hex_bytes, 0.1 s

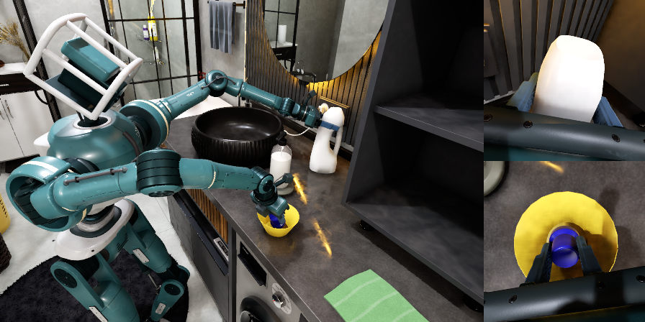R 121 637 723, 32 90 31, 70 0 -72, 36. L 386 471 1100, 94 27 -19, -19 -1 -98, 68. Camera 1621, 1 51 86, 100 -1 0

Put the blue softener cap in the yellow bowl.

7F4809817800800800FFF7FD8097F7800800800785
